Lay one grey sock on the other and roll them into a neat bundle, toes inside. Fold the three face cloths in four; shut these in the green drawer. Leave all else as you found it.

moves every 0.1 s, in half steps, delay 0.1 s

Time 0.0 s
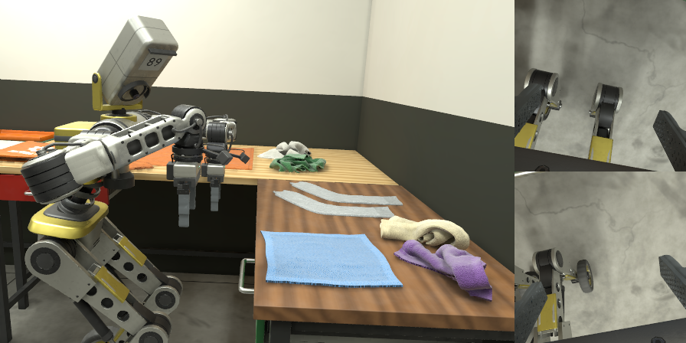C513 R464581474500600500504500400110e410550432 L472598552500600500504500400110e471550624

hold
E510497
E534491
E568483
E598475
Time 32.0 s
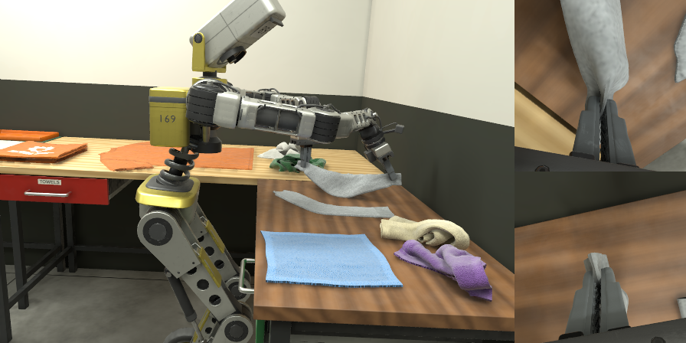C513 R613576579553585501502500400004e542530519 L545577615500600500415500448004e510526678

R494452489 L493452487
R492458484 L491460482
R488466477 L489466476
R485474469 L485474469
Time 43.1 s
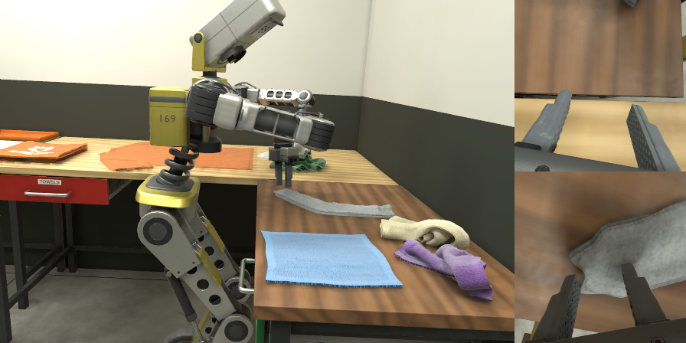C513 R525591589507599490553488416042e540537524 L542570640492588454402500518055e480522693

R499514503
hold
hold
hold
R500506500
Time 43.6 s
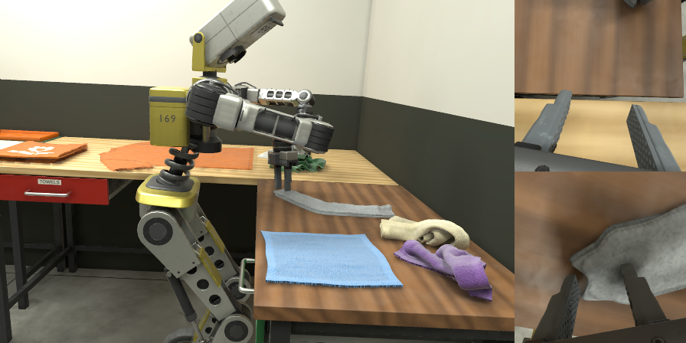C513 R525594589507599490553488416042e539538525 L542570640492588454402500518055e480522693

R500512500
R500512500
R500510500500498500495
R501506497
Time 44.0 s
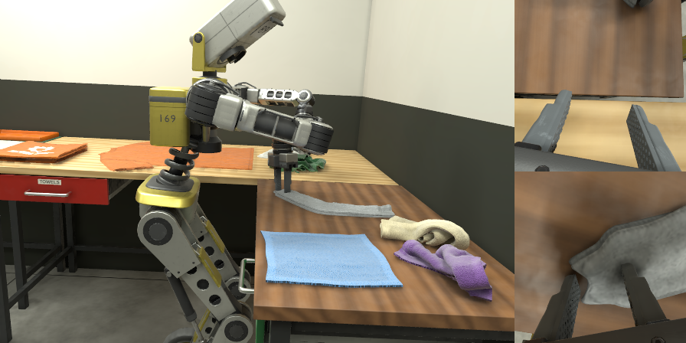C513 R524596589507599490553488416042e539539525 L542570640492588454402500518055e480522693

R502506495497500499494
R504504494495500498500
R504504492494500496494
R506504492494502496500
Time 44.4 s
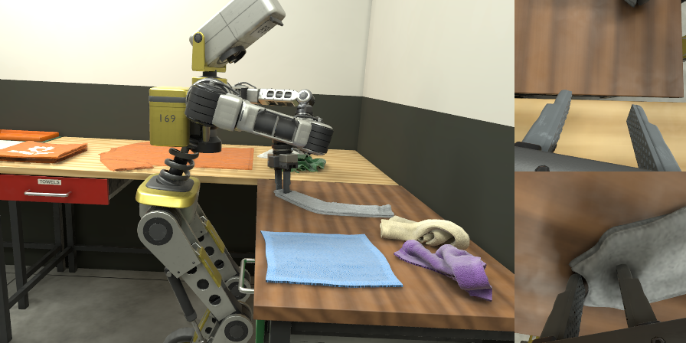C513 R525596589507599489554487417033e539539525 L542570640492588454402500518055e480522693

R506504492492502496494
R507504489492500494500
R507504491492500494494
R507504489490500495500
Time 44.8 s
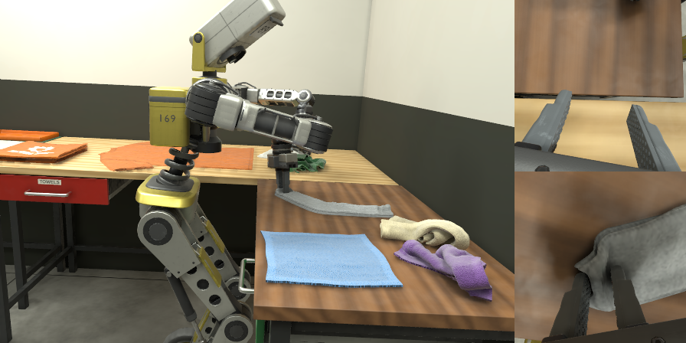C513 R525596588510598485553483417022e539539526 L542570640492588454402500518055e480522693

R506504492487500494495
R506504492486500490500
R506504492486500490494
R509504488487502492494e498482520
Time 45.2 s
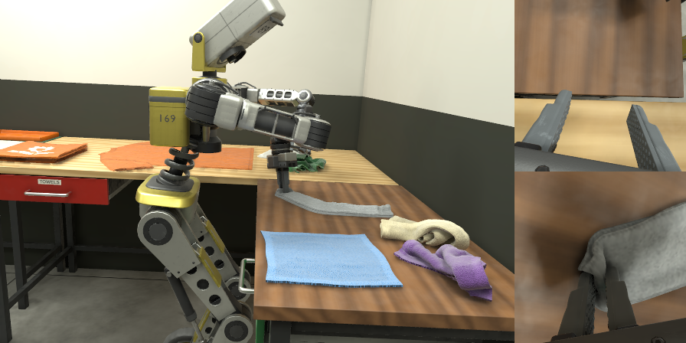C513 R526596587514597478553474419012e538537530 L542570640492588454402500518055e480522693

R509502488489502493500e501476515
Re500488506
hold
R503502497500500500490
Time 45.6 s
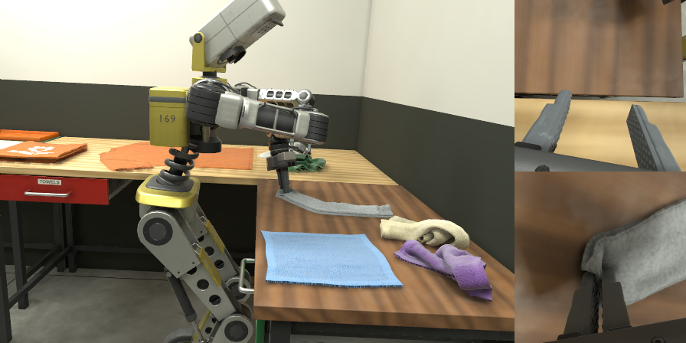C513 R527596586518594472551466421006e538534533 L542570640492588454402500518055e480522693

hold
hold
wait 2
R502500499
R501490497508500506500
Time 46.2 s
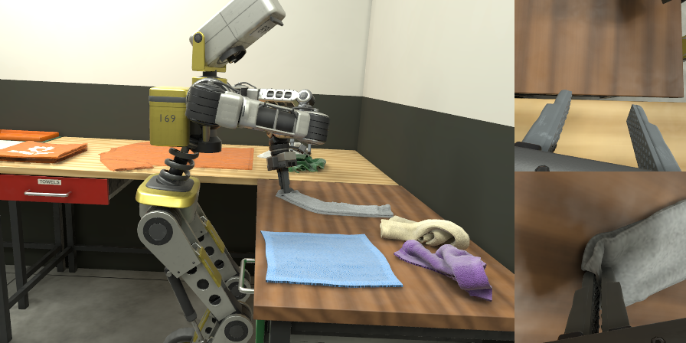C513 R527596585518594472551466421005e538534533 L542570640492588454402500518055e480522693

R503478497519500512500
R504474494528500518500
R506474492530500519500
R506474487530500519500
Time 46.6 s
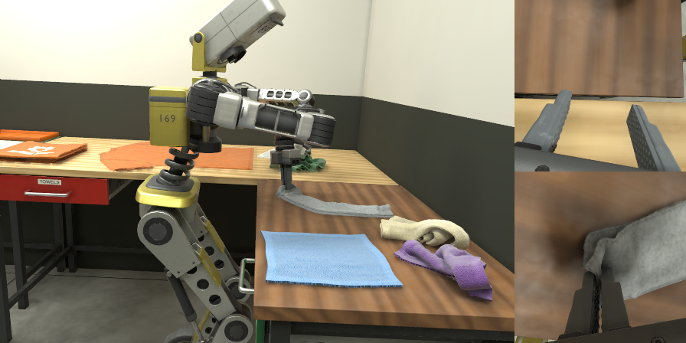C513 R528591584509599487553484417005e541534524 L542570640492588454402500518055e480522693

R509476484530500519500
R511482483531500521500
R511488483531500521500
R509492484531500521500
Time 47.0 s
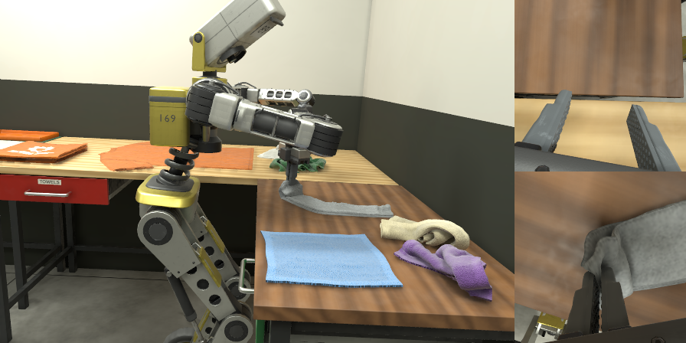C513 R530587581493599510554512417005e541537506 L542570640492588454402500518055e480522693

R510496486528500518500
R506500492517500511500
R501500497506500504500
R500500500
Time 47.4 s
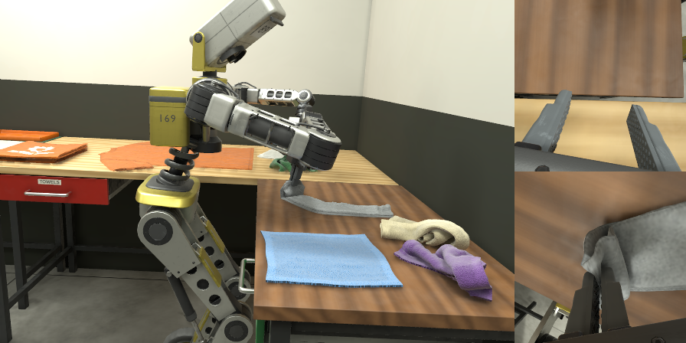C513 R531586578483595526551531420005e538542493 L542570640492588454402500518055e480522693

hold
hold
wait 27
R502504495513500508500
R507508489527500516500
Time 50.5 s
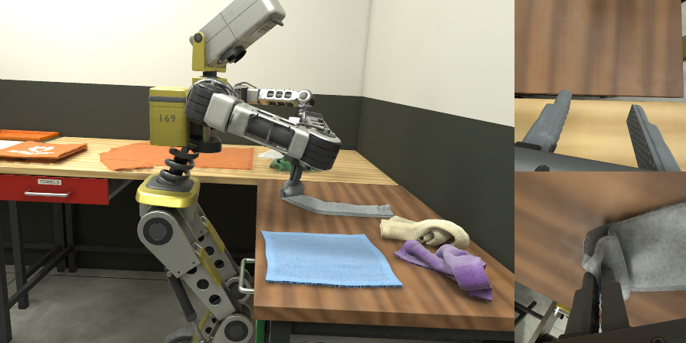C513 R531586578483595526551531420005e538542492 L542570640492588454402500518055e480522693

R506510487533500520500
R507512491533500520500
R506514494531500521500
R504516494530500519500
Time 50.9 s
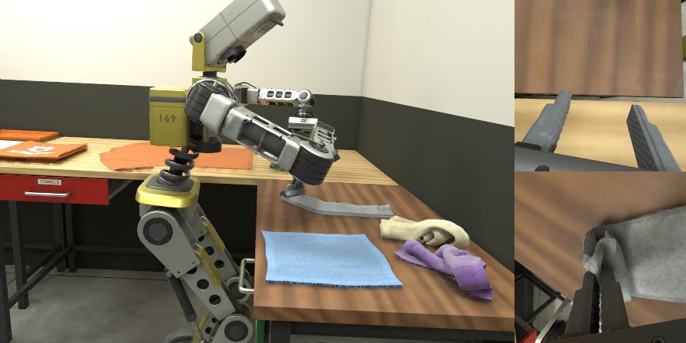C513 R533588576471584546546554429005e531549481 L542570640492588454402500518055e480522693

R502516495530500519500
R501514496528500518511
R500504500519500510500
R498494505508500504518
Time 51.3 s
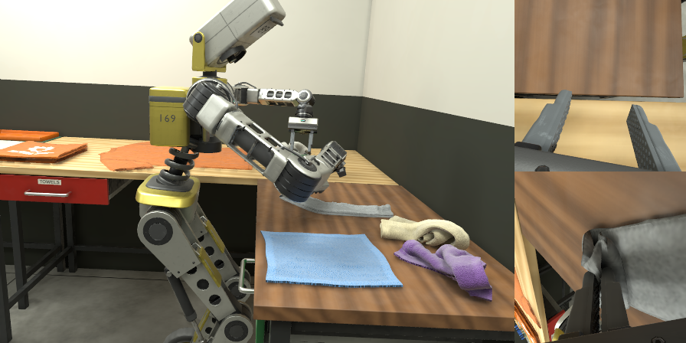C513 R534591575459567562536574444010e524557476 L542570640492588454402500518055e480522693

R496492508503500503500
R494492508503500503512
R494490506503500503500
R496492506
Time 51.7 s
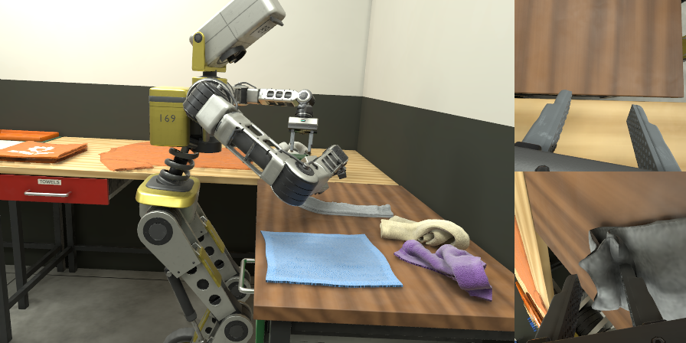C513 R533589576458562566534578448040e523558476 L542570640492588454402500518055e480522693

hold
R499498503
hold
hold
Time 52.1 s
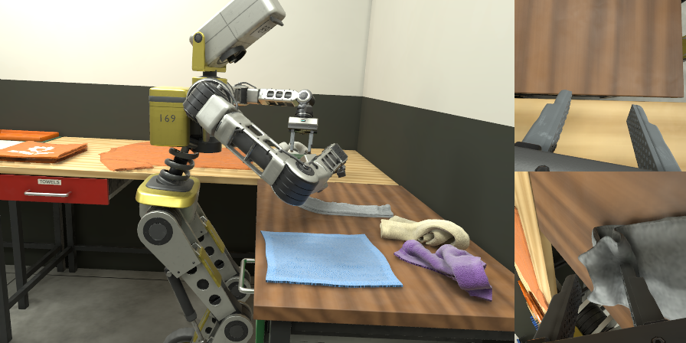C513 R532588577457562566533579448040e524558476 L542570640492588454402500518055e480522693

hold
hold
hold
hold
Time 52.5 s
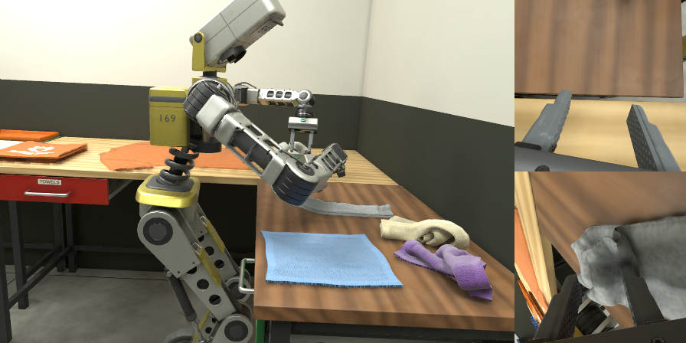C513 R532588577457562566533579448040e524558476 L542570640492588454402500518055e480522693

hold
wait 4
R504488494491500493500
R508478487481500488500
R509474488475500483500e530454502
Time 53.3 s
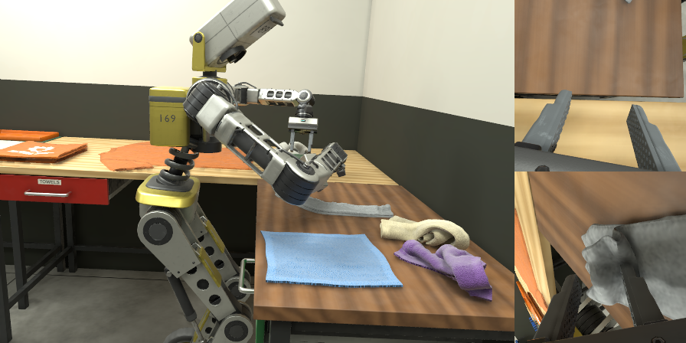C513 R533587577458564565535577446040e524557476 L543570640492588454402500518055e480522693

R504476492472500482500e534452511
R501476497472500482500e533456520 L500500500
R499480503475500483500e530462530
R494486508476500485500e528464532
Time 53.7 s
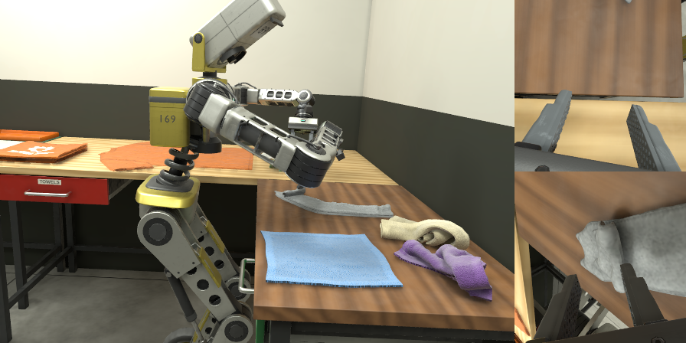C513 R534582575468580550544559432040e531547478 L542570640492588454402500518055e480522693

R492490513476500485500e528470543
R491494516476500485500e526474550
R489496517478500486500e524470551
R488498519478500486500
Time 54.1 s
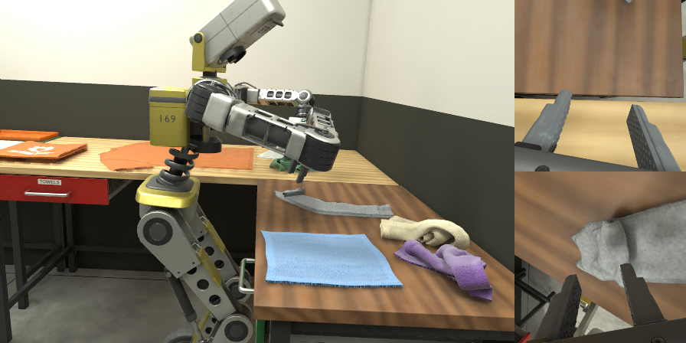C513 R532580577478592534549540423040e537540488 L542570640492588454402500518055e480522693

R486500522478500485497
R485502522478500486500
R485504522478500486500
R485508522480500486500
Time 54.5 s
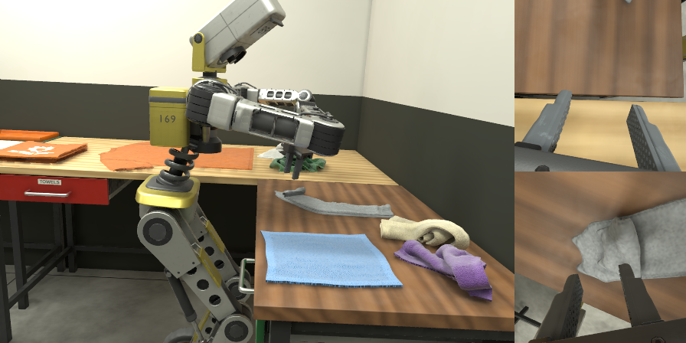C513 R529580582488598518553521418037e542534500 L542570640492588454402500518055e480522693

R485510524481500488500
R487512524481500488500
R486518522481498488500
R489526517486500490500
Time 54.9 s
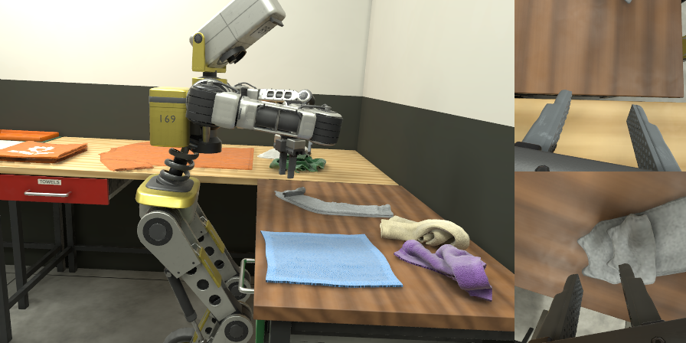C513 R526582587498600502554503416037e542530515 L542570640492588454402500518055e480522693

R491532512492500494500
R494538508495500498500
R496540506495500498500
R497526503
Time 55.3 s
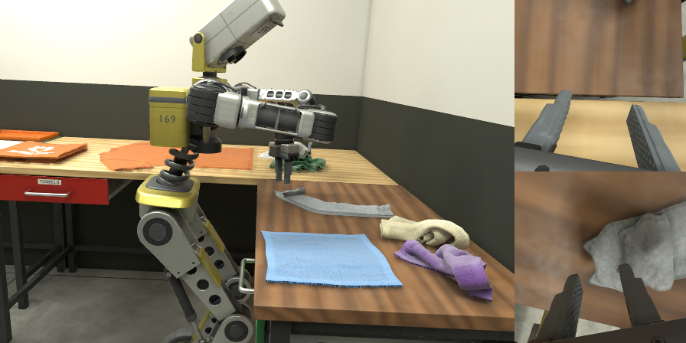C513 R524589590504600494554493416037e541532524 L542570640492588454402500518055e480522693

hold
hold
R502508499
R503520497
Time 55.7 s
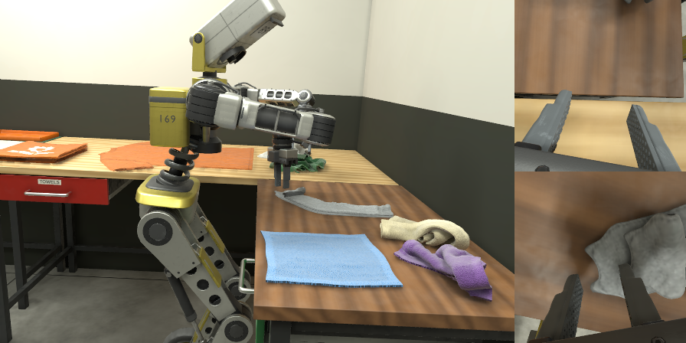C513 R524592590504600493554492416037e541533525 L542570640492588454402500518055e480522693

R502524495503500501500
R502522495503500501493
R502512495
R505504496497500499494
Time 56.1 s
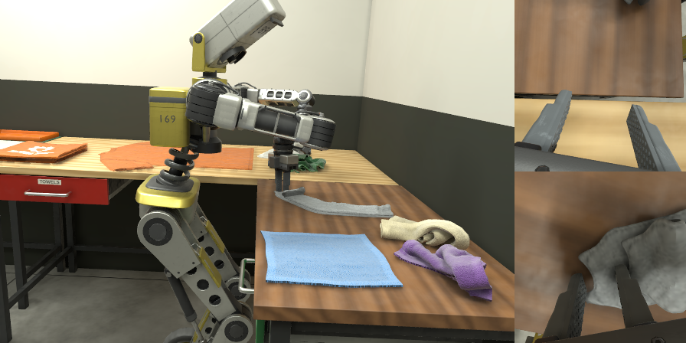C513 R524596589504600494554493416030e540536523 L542570640492588454402500518055e480522693

R504504494
R504504494497500499493
R506504492495500498500
R506504492494500496495
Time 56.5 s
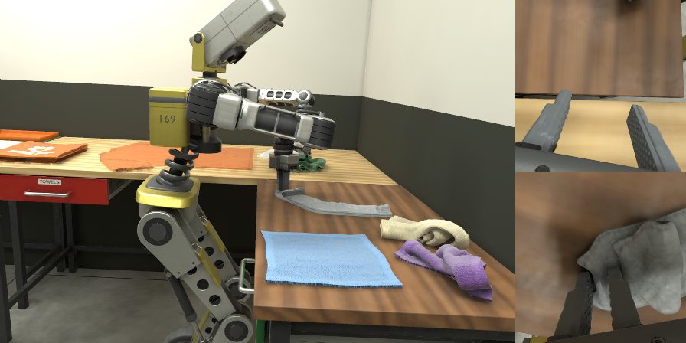C513 R525596588505600492554491416017e540536523 L542570640492588454402500518055e480522693

R506504492494500494500
R506504492492500494494
R506504492489500493494
R506502492489500493500
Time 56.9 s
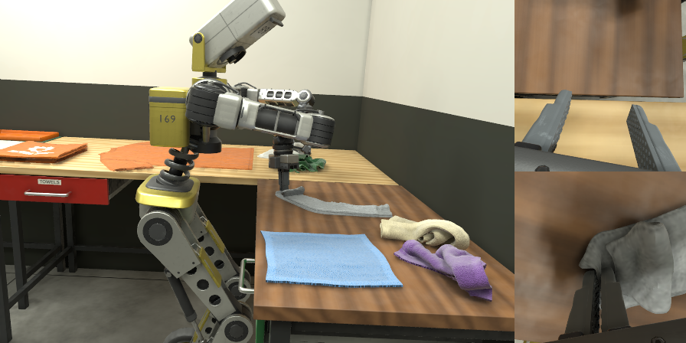C513 R526596587509599487554484417005e540535525 L542570640492588454402500518055e480522693

hold
hold
hold
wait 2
R502490495503500501500
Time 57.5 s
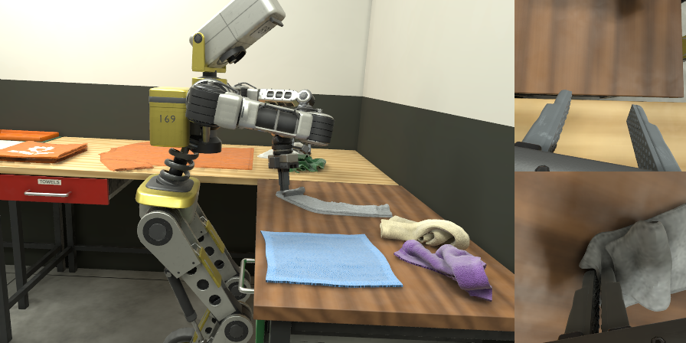C513 R526596587511598483553480418005e540534527 L542570640492588454402500518055e480522693

R506478494508500506500
R506470492514500510500
R507468489517500511500
R511466483522500514500
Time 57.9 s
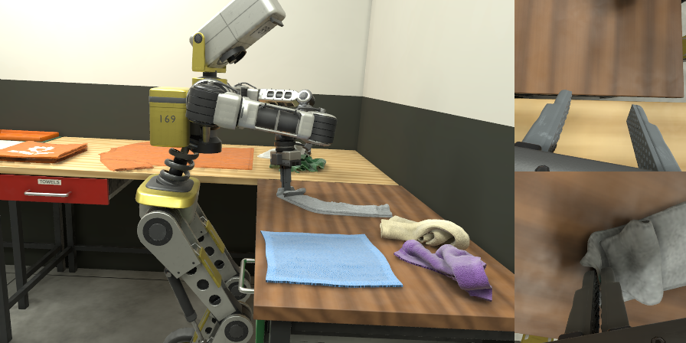C513 R527592585507599489554487417005e541533521 L542570640492588454402500518055e480522693

R517466475522500515500e505494424
R520472467522500515500
R522480465524500513500
R523492462522500515500
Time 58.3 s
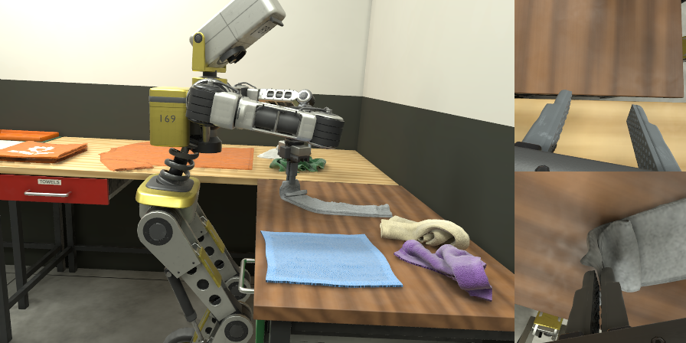C513 R530585580496600506554507416005e542532505 L542570640492588454402500518055e480522693

R525502462522500515500
R524512466522500515500
R519520470522500515500
R515522476522500515500
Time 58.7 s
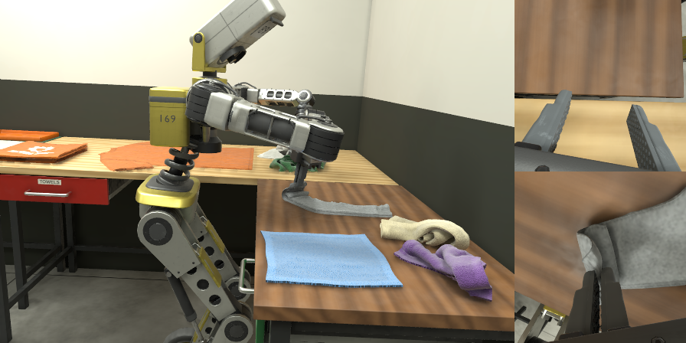C513 R536585572485596523552528419005e538537487 L542570640492588454402500518055e480522693

R511522483522500514500
R507522489519500512500
R504520492516500509500
R503512497508500506500
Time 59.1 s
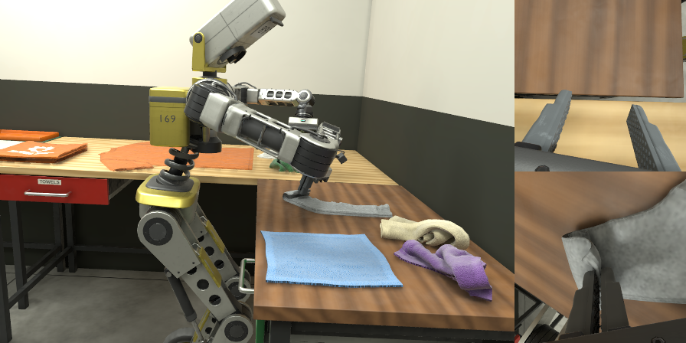C513 R538590568475589539548546426004e532544477 L542570640492588454402500518055e480522693

hold
hold
hold
R501508497491500493500
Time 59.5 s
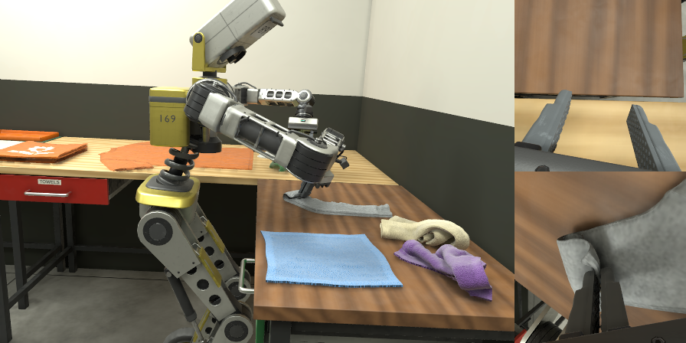C513 R539591568473587542547550427004e531545476 L542570640492588454402500518055e480522693

R501516497481500488500
R500512500476500485500
R502506499478500485511
R502504495478500485500
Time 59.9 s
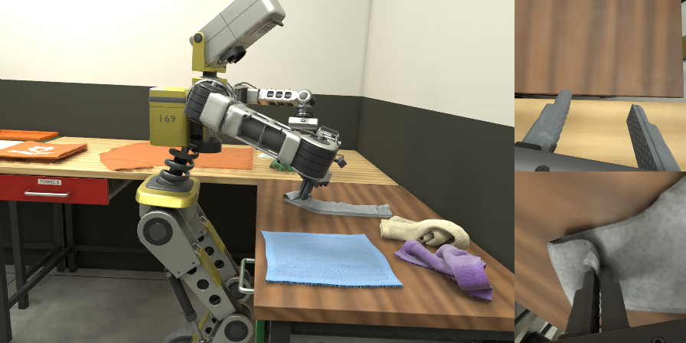C513 R539594567479593531550538422004e533543480 L542570640492588454402500518055e480522693

R506500492476500485503
R506486492476500485500
R502472495478500485512e521462535
R499464503478500485500e522458539
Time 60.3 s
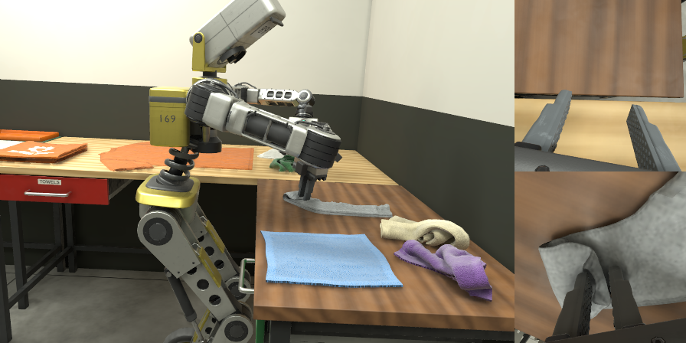C513 R540593566491599514554517417019e537539486 L542570640492588454402500518055e480522693

R496466506478500486500
R496480506487500492500
hold
hold
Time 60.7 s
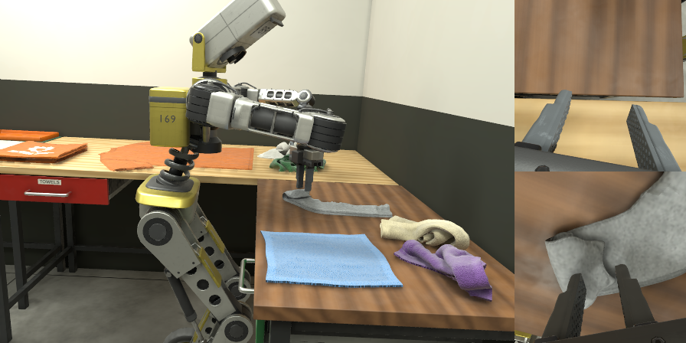C513 R539586567500600500555500416031e541532494 L542570640492588454402500518055e480522693

hold
hold
hold
R487506524490500495530
R477512544481500490500
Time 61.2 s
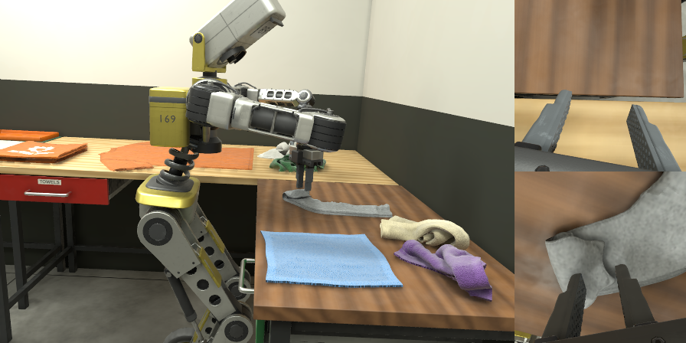C513 R539587567501600499554499416031e541532494 L542570640492588454402500518055e480522693

R483524536484500491500
R493534515494500494500
R497532503
R498522501500500500500
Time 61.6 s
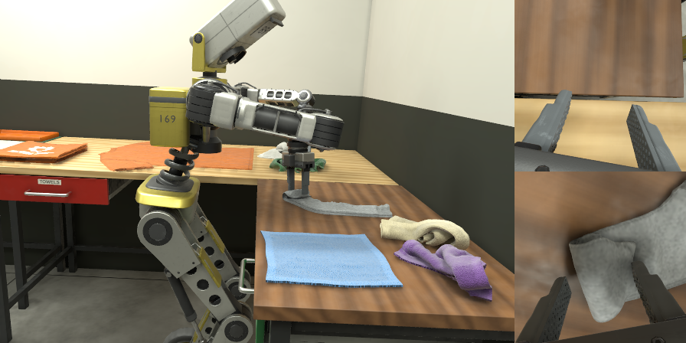C513 R536592573507599490554488417061e542533507 L542570640492588454402500518055e480522693

R500516500
R502514499500500500490
R502508495
R506502492500500500490
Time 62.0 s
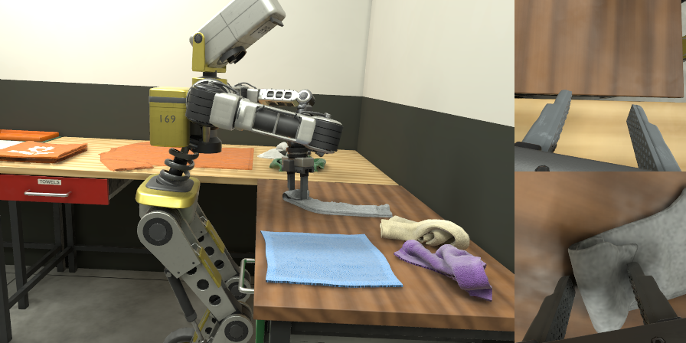C513 R536596573507599490554488417051e542535508 L542570640492588454402500518055e480522693

R506500492503500503500
R506498492508500504490
R504498492510500505490
R506496492511500507492
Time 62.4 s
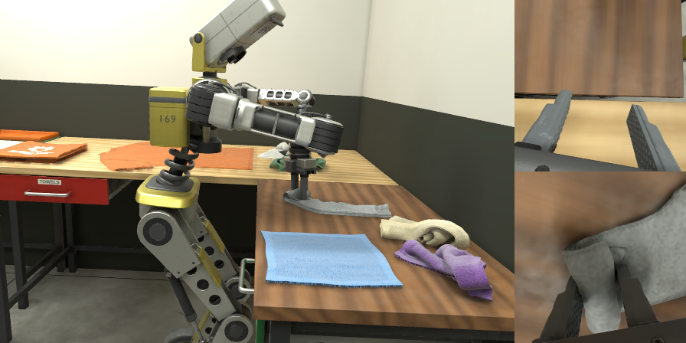C513 R537595571505600493554492416033e542535504 L542570640492588454402500518055e480522693

R506498492512500509500
R504500492511500507493
R504500494508500506500
R504500494508500506494
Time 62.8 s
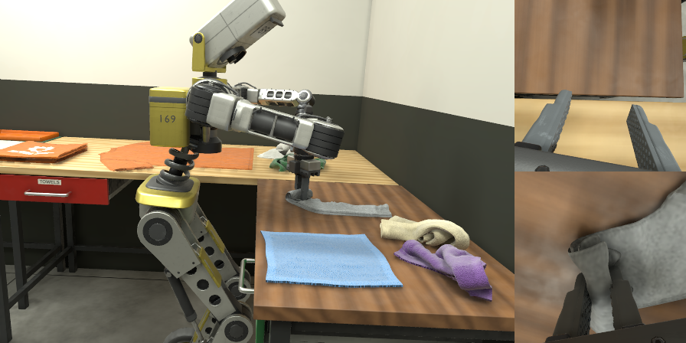C513 R538595570499600502554502416018e541536497 L542570640492588454402500518055e480522693

R504500494506500504500
R504500492503500503500
hold
hold
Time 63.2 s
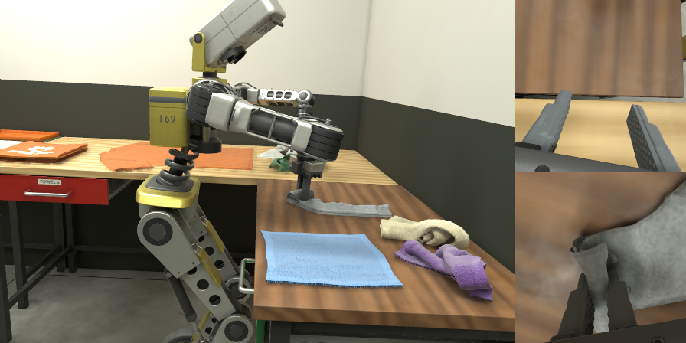C513 R539595568496600506554507416013e540537493 L542570640492588454402500518055e480522693

hold
R502492499513500506497
R502484499524500515508
R501482496528500520500
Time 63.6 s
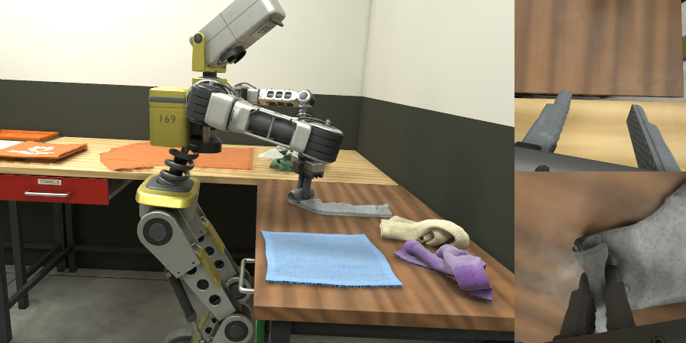C513 R539594568493599512554514417010e539538491 L542570640492588454402500518055e480522693

R502482495531500521500
R504486494531500521500e476512449
R506492494530500519500
R506496492530500519500
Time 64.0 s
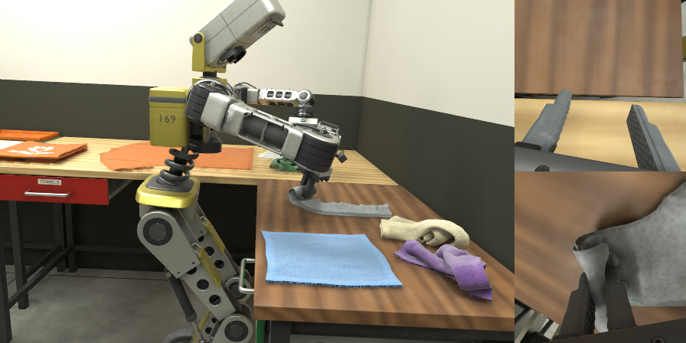C513 R540590567478592534550540423011e534541480 L542570640492588454402500518055e480522693

R505500490530500519500
R506504492530500519500
R506506492532500518500
R504508494530500519500
